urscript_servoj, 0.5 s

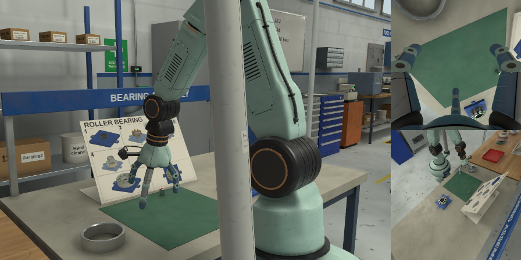R joints -5 8 132 -4 21 60, 390 31 986, 22 0 -97, 62 -77 14, 138, tips 0 -77 147, 67 38 147, -67 39 147. Torso joints 294. Base. Camera -396 603 1327, 71 -68 -17, -69 -72 1
servoj([-0.0889, 0.1341, 2.2978, -0.0751, 0.3700, 1.0388])
rq_move(7)
set_thumb([0.000, -0.077, 0.147])
set_index([0.067, 0.038, 0.147])
set_middle([-0.067, 0.039, 0.147])
set_torso([0.294])
set_base([0.000, 0.000, 0.0000])

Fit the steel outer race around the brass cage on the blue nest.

servoj([-0.3731, 0.2736, 2.0965, -0.0847, 0.5860, 1.3232])
set_thumb([0.000, -0.076, 0.147])
set_index([0.067, 0.039, 0.146])
set_middle([-0.067, 0.039, 0.146])
